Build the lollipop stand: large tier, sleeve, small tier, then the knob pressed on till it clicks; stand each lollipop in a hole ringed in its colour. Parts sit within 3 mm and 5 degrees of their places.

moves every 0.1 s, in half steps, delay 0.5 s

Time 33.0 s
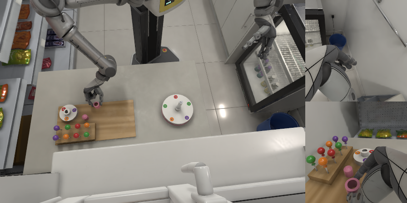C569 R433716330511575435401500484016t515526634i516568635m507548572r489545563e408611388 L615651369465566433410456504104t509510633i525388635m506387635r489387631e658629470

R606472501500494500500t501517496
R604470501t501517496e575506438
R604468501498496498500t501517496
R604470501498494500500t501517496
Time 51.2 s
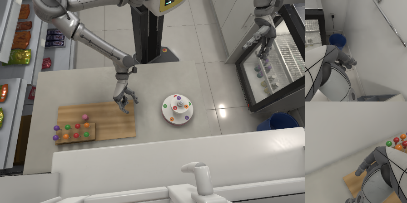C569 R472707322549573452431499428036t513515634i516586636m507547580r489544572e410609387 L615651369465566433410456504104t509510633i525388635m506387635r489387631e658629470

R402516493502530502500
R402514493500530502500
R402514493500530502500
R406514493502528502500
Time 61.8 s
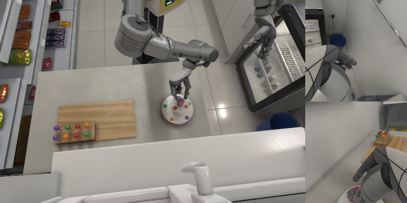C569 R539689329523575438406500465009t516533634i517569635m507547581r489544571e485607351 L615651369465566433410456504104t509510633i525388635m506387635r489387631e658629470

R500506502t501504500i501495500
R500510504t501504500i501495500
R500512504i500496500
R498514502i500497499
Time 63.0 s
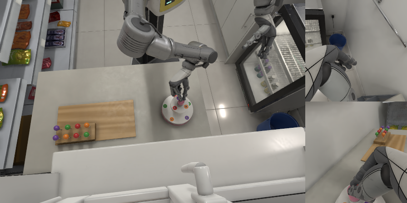C569 R539692330523574437406500466000t516538635i519554635m507547578r489544570e487610350 L615650369465565433410456504104t509510633i525388635m506387635r489387631e658629470

R500482500t497484500i498524501m500500503r500500503
R500466502t497479500i498528500
R498454504i499523499
R492454504500498502500i499511499
R466470496500496504500t500498500
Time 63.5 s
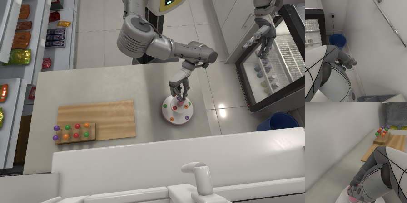C569 R539692329523575438406500466000t517538634i518554635m507547577r489544568e486609350 L615651369465566433410456504104t509510633i525388635m506387635r489387631e658629470

R435490487498494504500i500499499
R413506480498492504500e417492510
R401512479498492506500
R397514481498492506500
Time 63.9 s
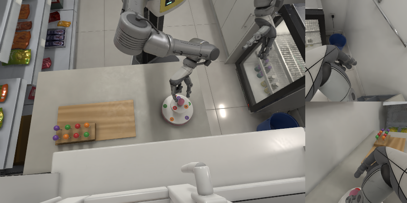C569 R538684329523576439406500465032t513518634i516585636m507547580r489544571e483605352 L615651369465565433410456504104t509510633i525388635m506387635r489387631e658629470

R397516481498492506500
R399516481498492506500
R401516481498492506500
R401514481500492506500
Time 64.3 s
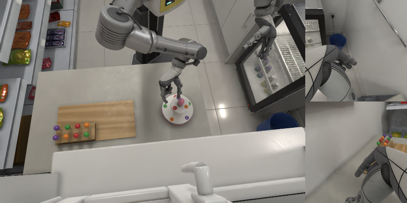C569 R521685325524576439409496460032t513518634i516583635m507547580r489544571e465602354 L615651369465566433410456504104t509510633i525388635m506387635r489387631e658629470

R399514481500492506500
R399514481498492506500
R399514481496492506500
R401514481496492506500
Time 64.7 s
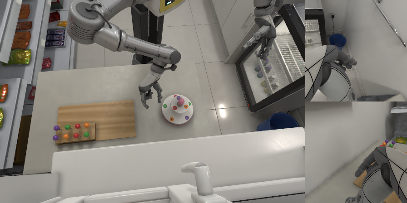C569 R499689320525576440412492454032t513518634i516583635m507547580r489544571e441605362 L615651369465566433410456504104t509510633i525388635m506387635r489387631e658629470

R401516481498492506500
R399516479498492504500
R399514479496492504500
R399512479496492506500
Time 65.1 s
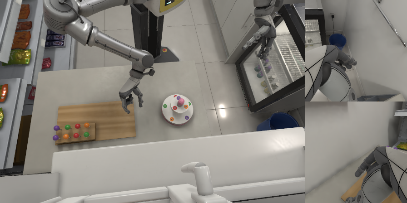C569 R476693315525576441416487448032t513518634i516583635m507547580r489544571e418609377 L615651369465566433410456504104t509510633i525388635m506387635r489387631e658629470

R403512481498494506500
R415512484498494504500e478504537
R429508486498494504500e478516535
R433506487496496504500e468544548
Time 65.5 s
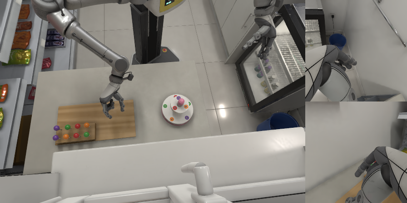C569 R454697310526576441420483443032t513518634i516583635m507547580r489544571e405611393 L615651369465566433410456504104t509510633i525388635m506387635r489387631e658629470

R421508484496494504500e461570564
R409514481498492504500e469568557
R407516483498492504500e480552543
R417512484498494504500e489536525
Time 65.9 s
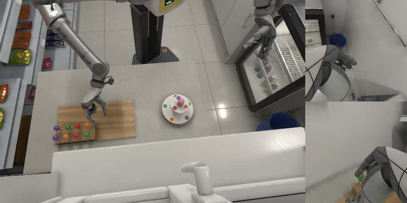C569 R435700306526577441424480439032t513518634i516584635m507547580r489544571e399613404 L615651369465566433410456504104t509510633i525388635m506387635r489387631e658629470

R442516489498496504500e493538512
R470520494498496502500e496540508
R488514499
R498502502498500500500
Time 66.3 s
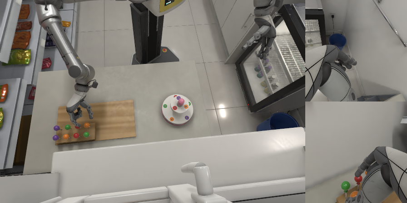C569 R416703302527576442428476435032t513518634i516584635m507547580r489544571e392626416 L614650369465566433410456504104t509510633i525388635m506387635r489387631e658629470

hold
hold
R500512502t500501500i500499500e500526502
R500528502t501505500i500496500e500548508
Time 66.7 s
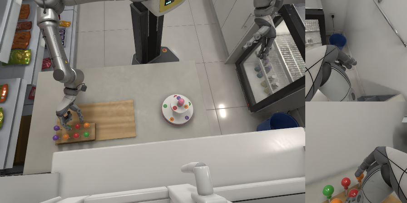C569 R408708300528576442430474433032t513518634i516584635m507547580r489544571e391632419 L615651369465566433410456504104t509510633i525388635m506387635r489387631e658629470

R500528502i500495500e502550506
R500520502t501504500i500495500e504542502
R502510502t501504500i500496500e502526504
Rt501504500i500496500e502508496
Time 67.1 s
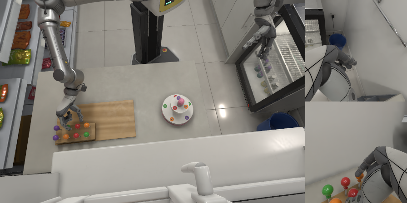C569 R408709300528576441430474433031t513518634i516583635m507547580r489544571e390635420 L615651369465566433410456504104t509510633i525388635m506387635r489387631e658629470

Rt501504500i500496500
Rt501504500i500496500
Rt501504500i500496500
Rt501504500i500496500
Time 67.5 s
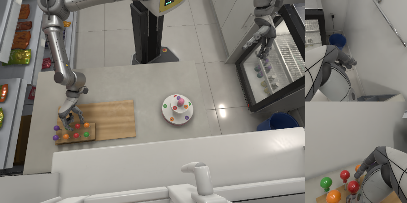C569 R408714300528576441430474433023t514523634i516578635m507547580r489544571e391644422 L614651369465566433410456504104t509510633i525388635m506387635r489387631e658629470

Rt501504500i500496500
R500494504t501504500i500496500
R500478504t500499500i500499500
R502458504t500505499i500495499
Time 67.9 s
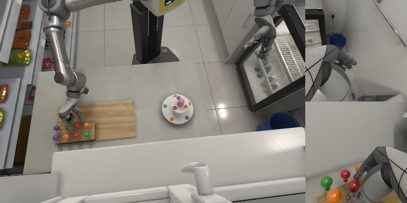C569 R408714300528576441430474433016t515528634i516573635m507547580r489544571e391644422 L615651369465566433410456504104t509510633i525388635m506387635r489387631e658629470

R502440502500502500500t501510497i502489497m500500497r500500497
R504426502500504500500t501515496i502486496
R510414506498506500500t501513496m500500496r500500497
R521408511498508502500t501514497i502486496m500500497r500500497e500444504
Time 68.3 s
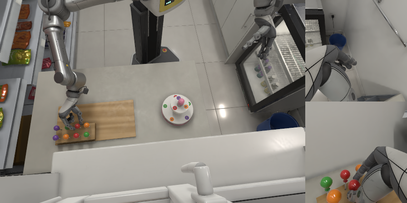C569 R408713300528576441430474433012t515530634i516571636m507547580r489544571e390642422 L615651369465566433410456504104t509510633i525388635m506387635r489387631e658629470

R551434521498510502500t501513497m500500497r500500497e504446492
R580468532498510500500t501513497m500500497r500500497e512454471
R598492535498510500500t501513496m500500497r500501497e519458451
R600504537498510500500t501513496m500500497r500501497e528454431
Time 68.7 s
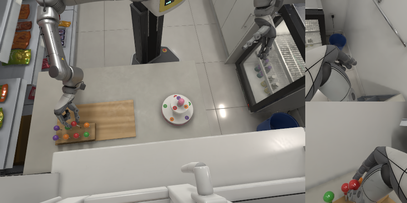C569 R409697300526576440428474436010t516532634i517569635m507547577r489544568e390632423 L615651369465566433410456504104t509510633i525388635m506387635r489387631e658629470

R600510537498510500500t501513496m500500497r500501497
R600510539498508500500t501513496m500500497e536476416
R600508539498508502500t501513497m500501497r500501498e551466398
R600510539500508502500t501513497e568466385
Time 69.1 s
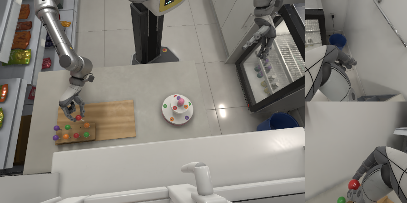C569 R424688306521575438424473441010t516532634i517569635m507547573r489544564e391621419 L615651369465566433410456504104t509510633i525388635m506387635r489387631e658629470

R602510539500508500500t501513497m500501499r499502499
R602510537498510500500t501513496
R600508537498510502500t501513496
R600508537500508502500t501513496
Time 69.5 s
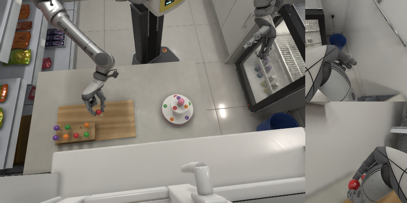C569 R445691313516574435420471447010t516532634i517569635m507548569r489545561e399614402 L614651369465566433410456504104t509510633i525388635m506387635r489387631e658629470

R600508539500508500500t501513496e639498395
R602508539498510500500t501513497e655500402
R602506537498510502500t501513497e656512418
R602508537498510502500t501513497e655518436
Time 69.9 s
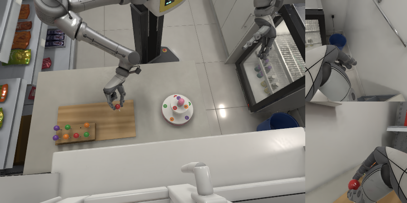C569 R467693321511574434417471453010t516532634i517569635m507548568r488547560e418610377 L615651369465566433410456504104t509510633i525388635m506387635r489387631e658629470

R600510537500508500500t501513496e668504456
R600508537500508500500t501513496e675492475
R600506537498508502500t501513496e675488491
R602506537498510502500t501513496e670488509
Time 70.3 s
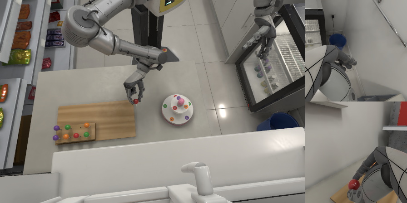C569 R488695329506574433414470459010t516532634i517569635m507548568r488547560e449611356 L615651369465566433410456504104t509510633i525388635m506387635r489387631e658629470

R602506537498510500500t501513497e663484526
R598506537498508500500t501513497e644488535
R590506535500508500500t501513497e620496538
R579508530500508500500t501513496e602496541
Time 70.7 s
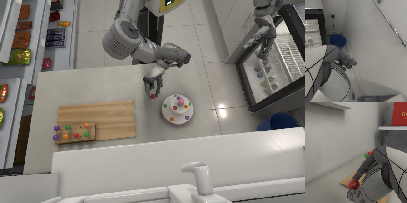C569 R510698337502573432412469465010t516532634i517569635m507548568r488547560e485611350 L615651369465566433410456504104t509510633i525388635m506387635r489387631e658629470

R553514521500506500500t501513496e572506532
R529520512
R510514504
R500504500
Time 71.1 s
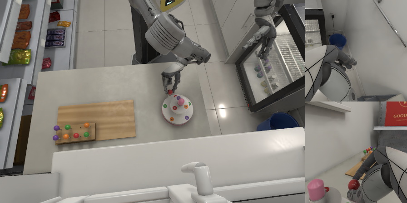C569 R531700345496572431410468472010t516532634i517569635m507548568r488547560e517609356 L615651369465566433410456504104t509510633i525388635m506387635r489387631e658629470

hold
hold
R498508500500500504500
R498518498500500508500
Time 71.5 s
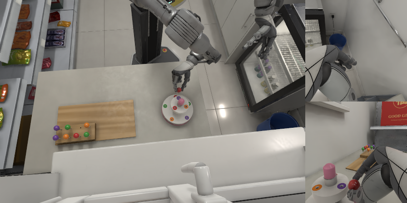C569 R539703348494572431409467475010t516532634i517569635m507548568r488547560e527611361 L615651369465566433410456504104t509510633i525388635m506387635r489387631e658629470

R500522500
R500518500
R498516502
R496516502
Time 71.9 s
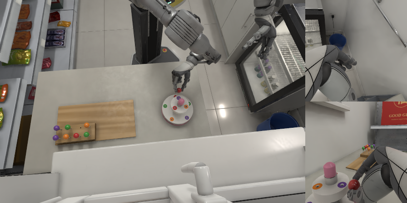C569 R539704347493572431409467474010t516532634i517569635m507548568r488547560e528612361 L615651369465565433410456504104t509510633i525388635m506387635r489387631e658629470

R498512502
R498510502
R498506502
R498504502
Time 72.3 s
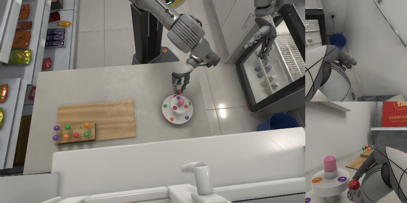C569 R539709347491572431410464474010t516532634i517569635m507548568r488547560e530616361 L615651369465566433410456504104t509510633i525388635m506387635r489387631e658629470

hold
hold
hold
hold
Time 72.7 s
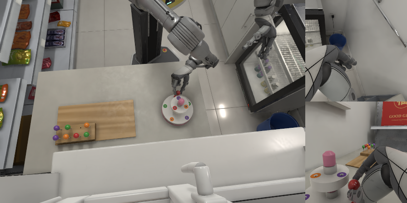C569 R539711347491572431410464474010t516532634i517569635m507548568r488547560e530618361 L615651369465566433410456504104t509510633i525388635m506387635r489387631e658629470

hold
R498500502
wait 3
R498498502500498500500t501507498i501493498
R498498502500496500500t500501500i500499500
R498498500500496500500t500499500i500501500
hold
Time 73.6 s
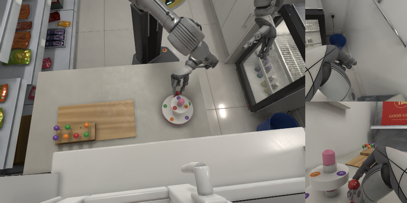C569 R539712347492572431410465474010t516532634i517569635m507548568r488547560e530619361 L615651369465565433410456504104t509510633i525388635m506387635r489387631e658629470

Rt500499500i500501500
Rt500499500
Rt499495500i500505500m500500501
Rt499493500i500507500m500499506r500498505
Rt499494500m500498508r501497507
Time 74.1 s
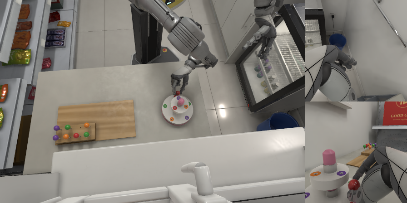C569 R539712347493572431411465472013t515531634i517571636m507548568r488547560e530618361 L615651369465565433410456504104t509510633i525388635m506387635r489387631e658629470

Ri499503500m500498508r501497507
R498496504t500499500i499500500m499500506r500499506
R499484510t499497500i499503500
R497470516502498502500t499494500i500505500r500500503
R483466523508496506500t499495500m500500502
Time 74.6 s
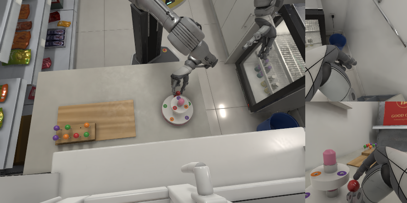C569 R539712347493572431411465472021t514525634i517577636m507548571r489546563e530618361 L615651369465566433410456504104t509510633i525388635m506387635r489387631e658629470

R463468524510496508500
R436478501509494510500
R413488476511494511500
R402492465511496511500
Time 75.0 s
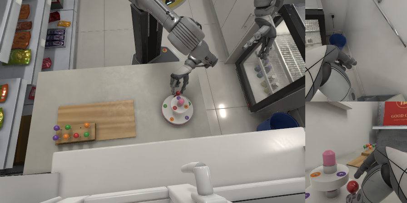C569 R539710348493572431411464472026t514522634i516580636m506547579r489544570e530616361 L615651369465566433410456504104t509510633i525388635m506387635r489387631e658629470

R400490463511496511500
R402490465511494513500e423468486
R402490467509494512500
R402490465509494510500e398478489
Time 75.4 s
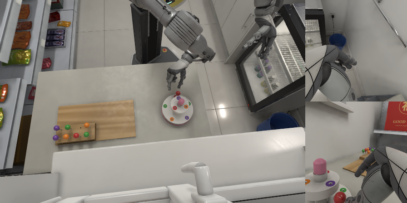C569 R528704350491576436415461465031t513518634i516584636m506547580r489544571e520609358 L615651369465565433410456504104t509510633i525388635m506387635r489387631e658629470

R402490465511494511500e364492489
R402490465511494513500e342504496
R402492463509494512500e333512508
R400494463509494510500e332516526
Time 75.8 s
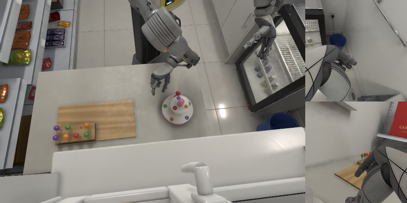C569 R507703342488581443420458457031t513518634i516584636m506547580r489544571e502602354 L615651369465566433410456504104t509510633i525388635m506387635r489387631e658629470

R402494465509494510500e338520542
R404494465507494512500e341526556
R404494465507494512500e352532569
R402496465507494512500e370532576
